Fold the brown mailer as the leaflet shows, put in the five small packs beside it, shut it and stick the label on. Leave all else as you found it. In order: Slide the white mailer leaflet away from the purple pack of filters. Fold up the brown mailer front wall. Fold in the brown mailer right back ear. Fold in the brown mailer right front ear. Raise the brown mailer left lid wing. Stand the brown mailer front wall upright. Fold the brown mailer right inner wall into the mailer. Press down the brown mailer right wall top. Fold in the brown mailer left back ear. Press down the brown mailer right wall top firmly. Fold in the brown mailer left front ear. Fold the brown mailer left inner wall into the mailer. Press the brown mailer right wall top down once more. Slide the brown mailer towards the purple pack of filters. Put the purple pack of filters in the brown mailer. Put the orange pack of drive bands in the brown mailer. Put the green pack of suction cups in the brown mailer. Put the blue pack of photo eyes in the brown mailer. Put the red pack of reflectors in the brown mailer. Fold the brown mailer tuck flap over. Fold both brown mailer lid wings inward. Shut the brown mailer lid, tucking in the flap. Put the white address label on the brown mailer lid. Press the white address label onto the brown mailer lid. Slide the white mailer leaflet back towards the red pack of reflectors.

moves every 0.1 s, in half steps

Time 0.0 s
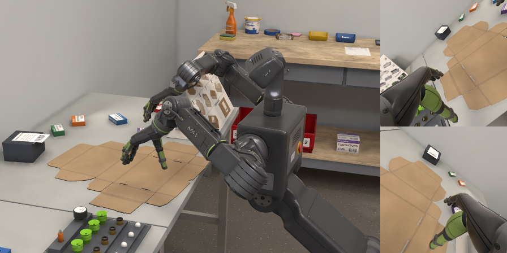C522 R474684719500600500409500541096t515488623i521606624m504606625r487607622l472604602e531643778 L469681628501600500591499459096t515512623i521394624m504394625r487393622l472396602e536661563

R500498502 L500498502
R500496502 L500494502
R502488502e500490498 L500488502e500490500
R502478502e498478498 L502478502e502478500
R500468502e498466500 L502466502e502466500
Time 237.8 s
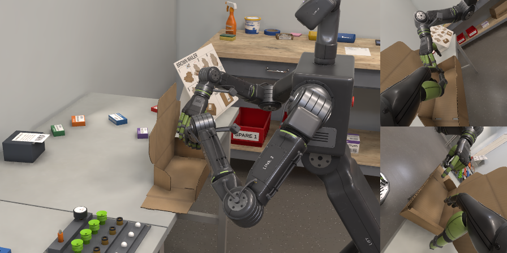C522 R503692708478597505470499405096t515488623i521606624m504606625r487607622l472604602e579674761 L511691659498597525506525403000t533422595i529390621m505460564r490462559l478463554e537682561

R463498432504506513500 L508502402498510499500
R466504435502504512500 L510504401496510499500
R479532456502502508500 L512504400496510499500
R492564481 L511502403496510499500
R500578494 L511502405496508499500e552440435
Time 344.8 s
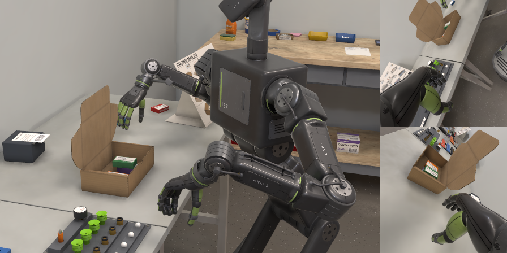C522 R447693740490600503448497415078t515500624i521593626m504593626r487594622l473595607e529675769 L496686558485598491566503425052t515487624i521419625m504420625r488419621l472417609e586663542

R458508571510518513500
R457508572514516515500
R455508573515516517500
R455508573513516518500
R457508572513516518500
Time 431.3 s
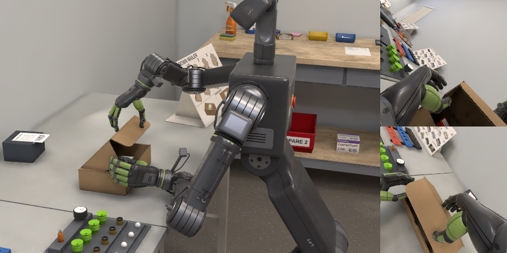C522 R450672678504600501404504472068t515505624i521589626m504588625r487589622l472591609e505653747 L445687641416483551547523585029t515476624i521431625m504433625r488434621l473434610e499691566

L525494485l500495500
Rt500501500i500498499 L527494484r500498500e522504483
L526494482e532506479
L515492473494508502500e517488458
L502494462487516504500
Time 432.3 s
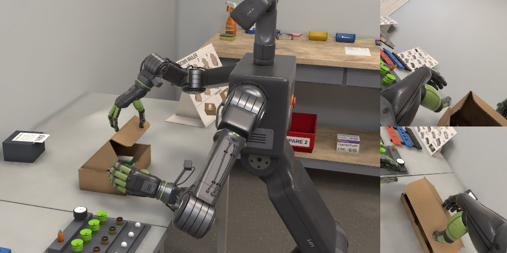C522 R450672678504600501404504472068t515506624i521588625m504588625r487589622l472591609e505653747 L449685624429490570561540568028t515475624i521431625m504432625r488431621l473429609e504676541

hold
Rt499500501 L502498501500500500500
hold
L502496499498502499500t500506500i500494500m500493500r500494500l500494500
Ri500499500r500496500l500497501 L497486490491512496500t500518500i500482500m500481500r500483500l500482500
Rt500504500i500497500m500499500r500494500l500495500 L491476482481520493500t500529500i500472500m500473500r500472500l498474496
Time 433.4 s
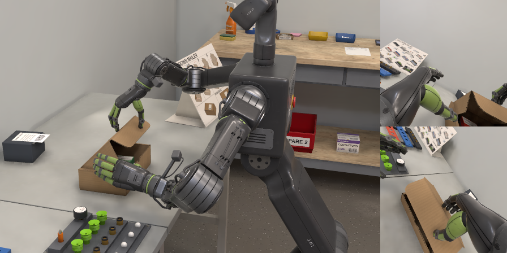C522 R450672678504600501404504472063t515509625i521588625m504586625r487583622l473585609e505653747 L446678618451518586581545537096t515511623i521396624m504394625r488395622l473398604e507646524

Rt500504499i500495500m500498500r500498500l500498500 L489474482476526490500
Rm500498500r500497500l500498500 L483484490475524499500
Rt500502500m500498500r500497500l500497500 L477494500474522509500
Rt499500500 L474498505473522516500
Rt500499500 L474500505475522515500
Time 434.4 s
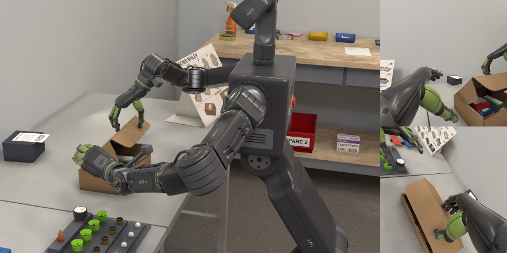C522 R450672678504600501404504472060t516510624i521586625m504583625r487579622l473581609e505653747 L434676618483555582576560476096t515512623i521394624m504394625r488393622l472396602e507636522

L475498507475522515500
L475498507475520513500
Rt500499500 L475498509475520513500
L477500508475522515500
L477500508475524515500
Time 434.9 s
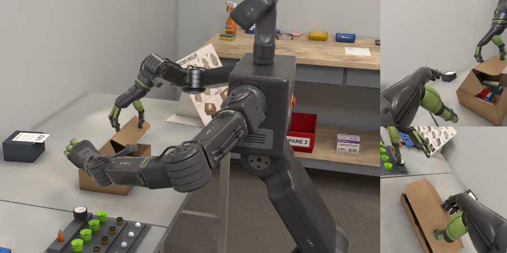C522 R450673678504600501404504472060t516510624i521586625m504584625r487579622l473581609e505653747 L427677619490571570560561448096t515512623i521394624m504394625r488393622l472396602e499636526

Ri500498500 L477500508475522513500
L477498508473522514500
L477498508473522516500
L477500508475522515500
L476500511475522513500
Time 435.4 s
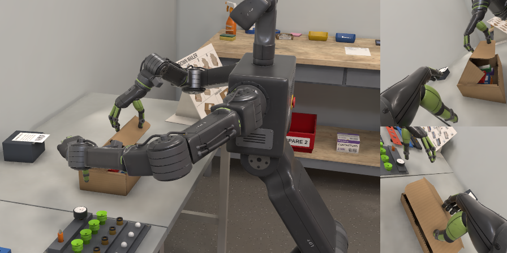C522 R450673678504600501404504472061t516509624i520586625m504584625r487579622l473581609e505653747 L420679620493584553538551423096t515512623i521394624m504394625r488393622l472396602e488633532

L476498511475522513500
L477498508473522516500
L477498508473522516500
L478500510475522515500e461478538
L480502516477522513500
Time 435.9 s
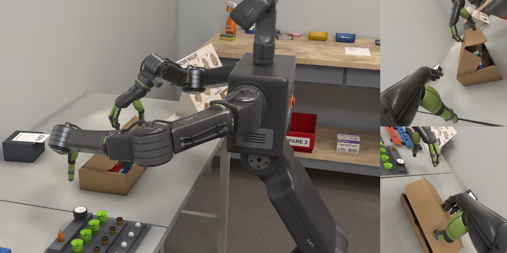C522 R450672678504600501404504472061t516509624i520586625m504584625r487579622l473581609e505653747 L413680622491594533514535407096t515512623i521394624m504394625r488393622l472396602e478628541

L480514549475522509500
L482528586472524506500
L481532605474524505500
L482532609474524505500
L484534606474526505500
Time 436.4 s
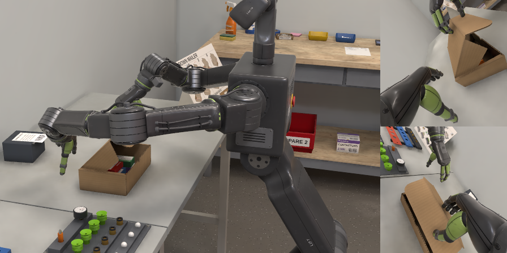C522 R450673678504600501404504472061t516509624i521586625m504584625r487579622l473581609e505653747 L406688642491599513491512401096t515512623i521394624m504394625r488393622l472396602e462626566

L486532601476524504500
L504530590485514504500
L524526579
Rt499500500 L531524568
L531524568
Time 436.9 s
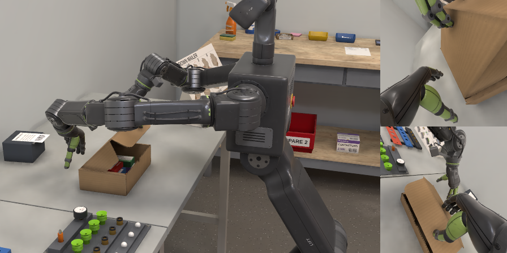C522 R450673678504600501404504472061t516509624i521586625m504584625r487579622l473581609e505653747 L407696663490599502479500402096t515512623i521394624m504394625r488393622l472396602e457628590

L532526570
L528524565
L519512540
hold
hold
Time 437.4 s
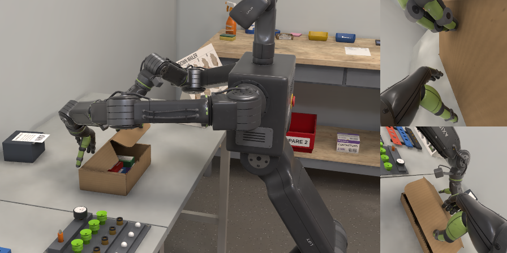C522 R450672678504600501404504472061t516509624i521586625m504584625r487579622l473581609e505653747 L413701678490599502480500402096t515512623i521394624m504394625r488393622l472396602e457631599

hold
hold
hold
hold
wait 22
R506502498498494507500 L512500499
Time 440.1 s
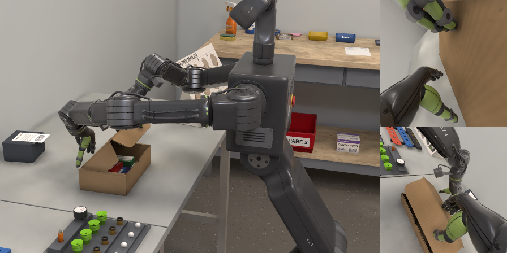C522 R450673678503600501404503472061t515508624i520586625m504584625r487579622l473581609e505653747 L413701678490599502480500402096t515512623i521394624m504394625r488393622l472396602e457631599

R510504497496490516500 L520500499
R512506497495488518500 L524500497
R512506497495488518500 L524500497
R508510498493488521500
R506514498490486524500 L506498498
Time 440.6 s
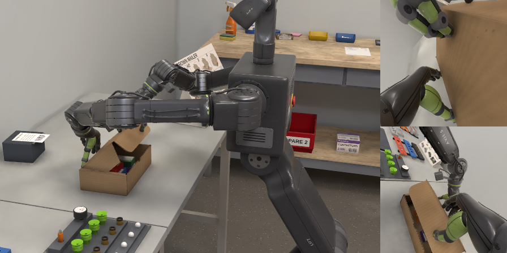C522 R452675677486599494409485462061t515508624i520585625m504584625r487579622l473581609e512658752 L418702677489599502480500402096t515512623i520394624m504394625r488393622l472396602e457629595

R506518498489484526500 Li501501500
R504520501489484526500
R504520501491488521500
R502516501494492514500m500499500r500499500l500499500
R502516499494494510500 Li502499500
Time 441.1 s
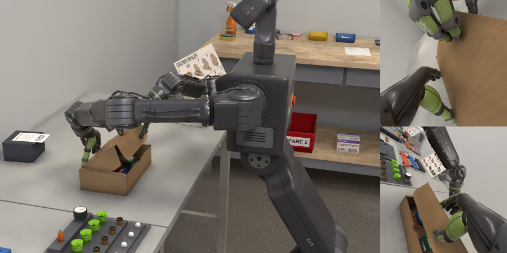C522 R452679677470594483418466454062t516507624i520584625m504583625r488579622l473580609e524665758 L418702677490599502480500402096t515512623i520396624m504394625r488393622l472396602e457629595

R500516500496494507500
R500518500496496507500 Li502498499
R498520501497498505500
R500520500497498505500
R499518502 Li502499500
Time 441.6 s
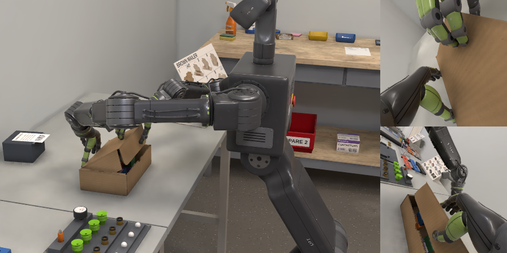C522 R452683676466592479421460453062t516507624i520584625m504583625r488578622l473580609e529668759 L418702677490599502480500402096t515512623i521395624m504394625r488393622l472396602e457629596

R499512502499500502500 Li502501500
Li501503501
Li501504501
Li501504501
Li501505502
L503498497500502500500i501506502
Ri501499500 Li501506502
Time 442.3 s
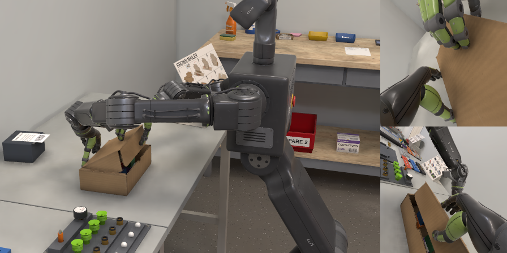C522 R452684677466592479421460453062t517507624i520584625m504583625r488578622l473580609e530669760 L418702678490599503480500402096t515513623i521400626m504394625r488393622l472396602e457629596

Li501507501
R499506498501500502500t497502500 Li501506501
R501510498 Li501504501
R502514499
R502514499
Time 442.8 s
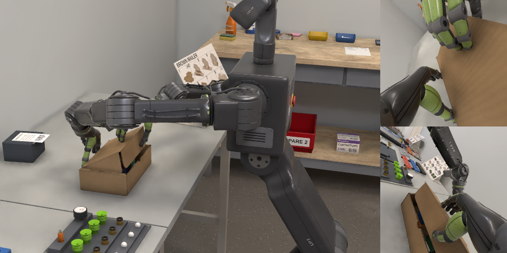C522 R452686677465591479422459453062t517507624i521584625m504583625r488578622l473580609e531670759 L418702678490599503480501402096t515513623i520404626m504394625r488393622l472396602e457630596

R502516499 Li502503501
R504520499 Li502504501
R505520496501500498500 Li502503501
R505518496505500495500 Li502502500
R503516497506502492500
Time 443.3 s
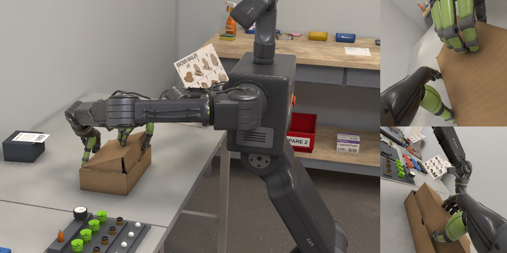C522 R454690676467592479421461453063t517506624i521585625m504583625r488578622l473580609e532671759 L418702678490599503480501402096t515513623i521404627m504394625r488393622l472396602e457630596

R501516496509504487500 Li502501500
R499512496 Li501502501
R499506498505502495500
Li501502500
Li502501500
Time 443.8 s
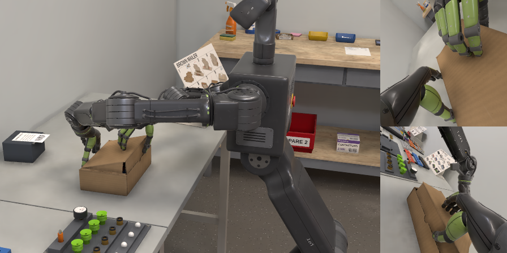C522 R454692676471594483418467453063t516506624i522585625m504583625r488578622l473580609e530671757 L418702678490599503480501402096t515513623i520405627m504394625r488393622l472396602e457630596

Li502499499
Li502501501
hold
hold
Li502501500
Li502500499
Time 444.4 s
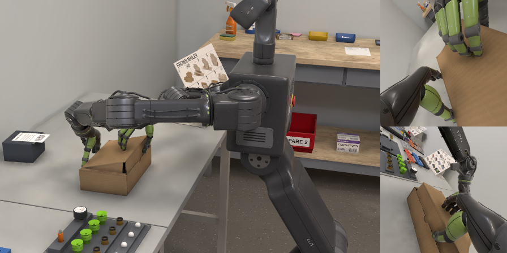C522 R454692676471594483418467453063t516506624i522585625m504583625r488578622l473580609e530671757 L418702678490599503480501402096t515512623i521403627m504394625r488393622l472396602e457630596

Li502498499
hold
R500500500506496492500
R502496501512488484500 Li501499500
R502492501515484479500 Li501500500
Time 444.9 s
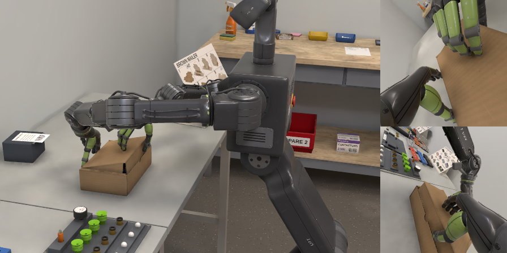C522 R455691676479597487419475447064t516506624i521586625m504583625r488578622l473580609e527669758 L418702678490599502480500402096t515512623i521401626m504394625r488393622l472396602e457630596

R504490499515484479500 Li501501500
R506492500517482479500
R507492502519476478500 Li501501500
R505494503519474478500t499502500
R505496503519474478500 Li501501501
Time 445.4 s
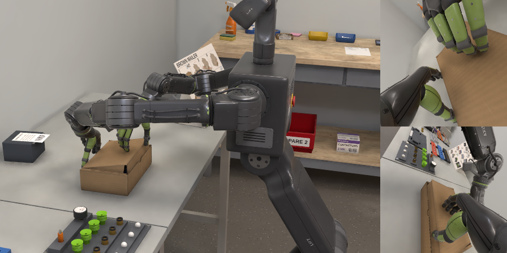C522 R456690678500600501429501430062t517508624i521587625m504583625r488578622l473580609e516659756 L418702677490599503479500402096t515512623i521403626m504394625r488393622l472396602e457629595

R505500505512482484500 L502498499i500502501
R509504510506492492500t499498500i500502500m500505500r500510500l500510500 Li500503501
R512510513l500508500
R513510515i500502500
R510512514l500502500
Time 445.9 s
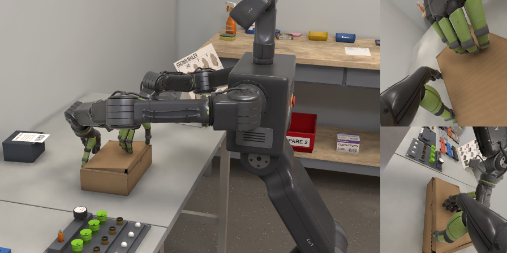C522 R458691681505600505433507426068t515506624i521590625m504588625r487588622l473588609e515656756 L418702678490599502479500402096t515512623i521405627m504394625r488393622l472396602e457629596

R508512514t500499500
R507512511 Li501500500
R505510503i499497501 Li500499500
R502512499
R502514499i499497501 Li500499499
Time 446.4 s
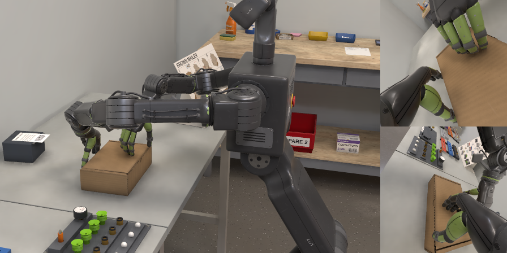C522 R459694683505600505433507426068t515506624i521589626m504588625r487588622l473590609e517658758 L418702678490599502479500402096t515513623i521404627m504394625r488393622l472396602e457630596

R502510499i500497500 Li500498499
hold
Li500500501
hold
Ri500501500 Li500501500
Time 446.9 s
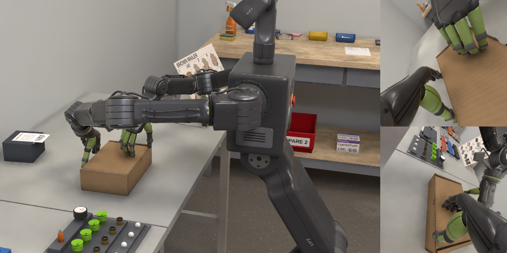C522 R459695683505600505433507426067t515506624i521586626m504588625r487588622l473590609e518658758 L418702678490599502479500402096t515513623i521402627m504394625r488393622l472396602e457630596

Ri500502500 Li500499499
Li500497498
Li501493497
Li501490497
Li501489496
Li501489496
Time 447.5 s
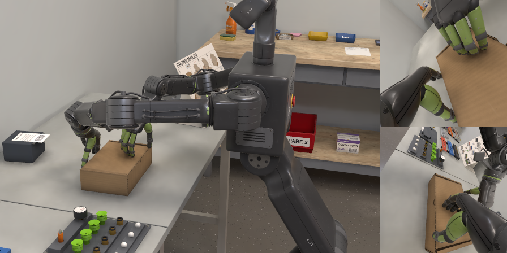C522 R459695683505600505433507426068t515506624i521588626m504588625r487588622l473590609e518658758 L418702678490599502479500402096t515513623i521400626m504394625r488393622l472396602e457630596

Li501490496
hold
Li501493497
Li501494497
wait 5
Li500495498
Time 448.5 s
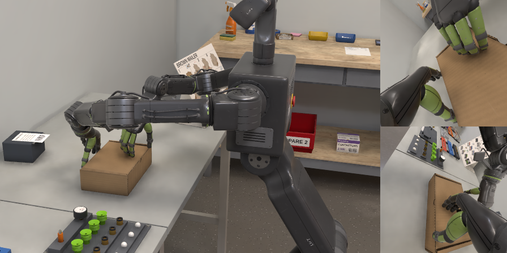C522 R459695683505600505433507426068t515506624i521588626m504588625r487588622l473590609e518658758 L418702678490599502479500402096t515513623i521394624m504394625r488393622l472396602e457630596

hold
hold
R502504499m501500501 Li500498499
R502508499 Li500499500
Li501500500
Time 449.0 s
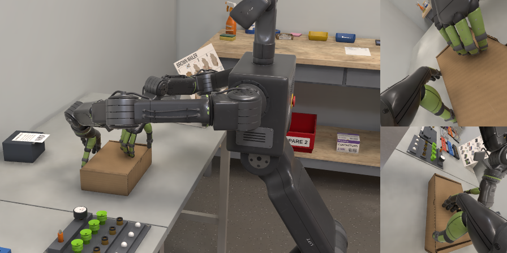C522 R459696683504600505433506426067t515506624i521588626m504588625r487588622l473590609e518659758 L418702678490599502479500402096t515513623i521391623m504394625r488393622l472396602e457630596

R502506499m500501501 Li501500500
Li500501500
Li500501500
Li500501500
R502490499 L494496502i500501500
R502458499m499502501 L482492503i500501501
R508444514497506505500m499500500 L480478503
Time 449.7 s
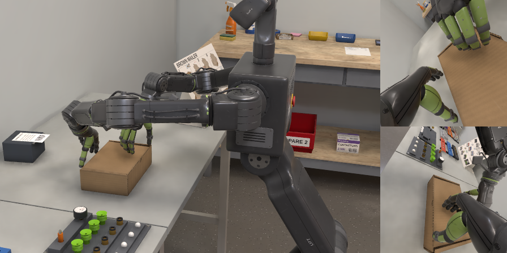C522 R459690683504600505433506426068t515506624i521588626m504589626r487588622l473590609e517657758 L415701678490599502479500402096t515513623i521393624m504394625r488393622l472396602e457630597

R518460543492514517500e553484548 L492458500
R529480567489518526500m500499499 L504442501
R533486574485520529500 L508438500
R530486571485520529500 L515450479499500498500
R527488569487520528500 L526470445501500496500e502472441
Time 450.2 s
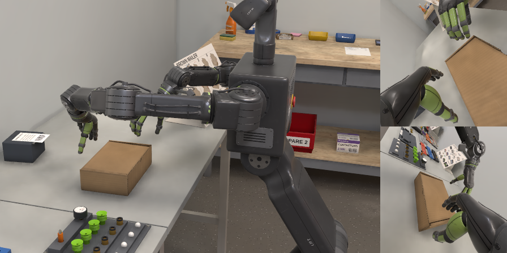C522 R464686699483598495423483438068t515506624i521588626m504588625r487588622l473590609e541654772 L416689677490599502479500402096t515513623i521394624m504394625r488393622l472396602e457623594

R527490567489520528500 L534484420500500494500e507476419
R527490567487522528500 L538488411500500492500e512480416
R529490569487520528500 L540488412500500492500
R529490569489520528500 L540486418498500492500
R525490560490518524500 L533488431498500492500
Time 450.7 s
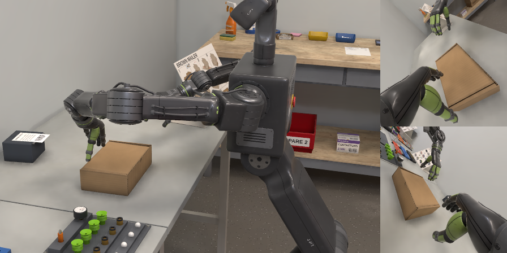C522 R470683718456589490421456458068t515506624i521588626m504588625r487588622l473590609e571642779 L426685655496600502479501402096t515513623i521394624m504394625r488393622l472396602e461617572

R516494537492510517500 L524492450
R509496525495508512500 L515496465499500496500
R508496523496508509500 L511494472
R510498522496508507500 L513494472499500498500
R512496522496506509500 L517494470499500496500
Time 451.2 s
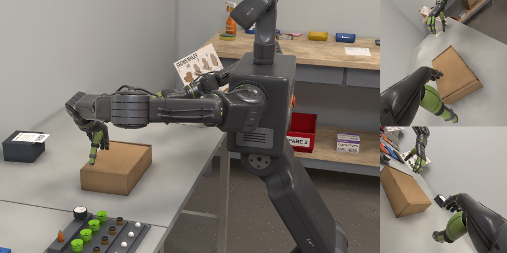C522 R473682727444582489424444468068t515506624i521588626m504588625r487588622l473590609e579633779 L431683645499600501479501402096t515513623i521394624m504394625r488393622l472396602e465616562

R513496523496506509500 L514494475
R513496525494508510500 L507496488
R514496529493510512500
R515494531494510514500
R515492531494510514500
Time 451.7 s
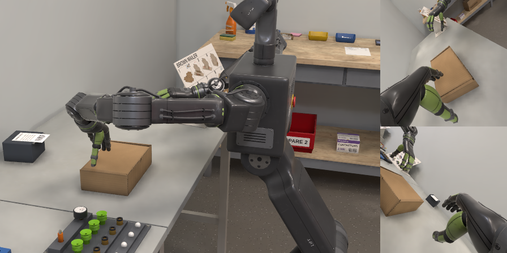C522 R475681734436576490428435476068t515506624i521588626m504588625r487588622l473590609e581623779 L432683642500600501479501402096t515513623i521394624m504394625r488393622l472396602e466616560

R519492545491514519500
R525492560489518526500
R526490565487518528500
R525492561487518527500
R517494539492512517500 L501498498
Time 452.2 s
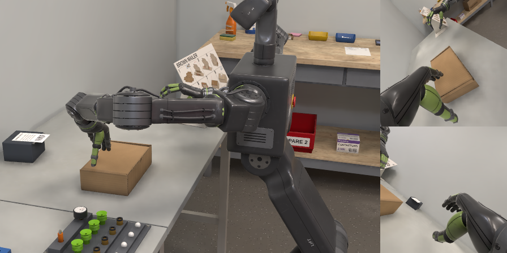C522 R481678751418557494443418496068t515505624i521588626m504588625r487588622l473590609e582617778 L432683643500600501479501402096t515513623i521394624m504394625r488393622l472396602e466616560

hold
hold
hold
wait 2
L501498498
R501496496 L501498496
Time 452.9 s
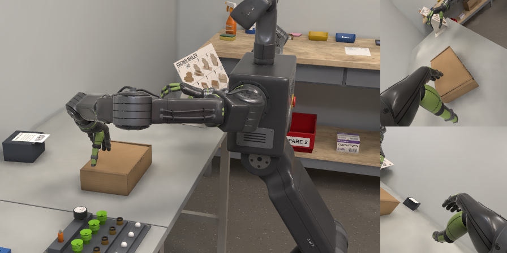C522 R481678752418557495444418496068t515505624i521588626m504588625r487588622l473590609e582617778 L432683642500600501479501402096t515513623i521394624m504394625r488393622l472396602e466616560

hold
hold
hold
Ri500501500m500499500
Rt500496500i499505500m500489498r500494499l500499500
Rt500489500i497511500m501467481r500472489l502481502
